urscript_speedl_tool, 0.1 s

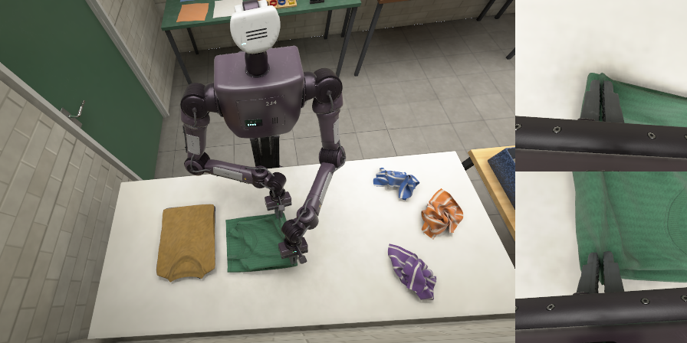R 5 1107 327, 3 92 -40, -97 -8 -23, 6. L 58 1108 127, 2 92 -40, -97 -8 -24, 3. Base. Camera 2014, -8 89 45, 100 9 0

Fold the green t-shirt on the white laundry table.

speedl(in_tool([0.056, 0.082, -0.089, -0.12, 0.26, -0.57]), a=5) # right
rq_move(246) # right
speedl(in_tool([0.047, -0.018, -0.105, -0.12, 0.24, -0.48]), a=5) # left
rq_move(253) # left
set_base([0.000, 0.000, 0.00])
